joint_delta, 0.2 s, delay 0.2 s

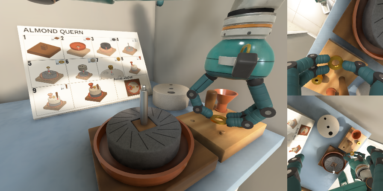R joints 129 36 -77 54 107 -105 158, 575 -47 1121, 0 0 -100, -33 -94 0, 126, tips 0 -75 146, 12 74 147, -12 75 146. L joints 105 18 -74 86 -95 89 155, 423 -108 869, 1 0 -100, 40 91 1, 23, tips 0 22 130, 12 -17 131, -12 -18 131. Torso joints 432. Base. Head 8 22. Camera 195 13 1005, 92 13 -37, 14 -99 0

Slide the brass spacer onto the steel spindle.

R500500500501500500500500t500500500i500499500m500500500 L518632552660565553457485t500496498i500503499m500504499 B500500500
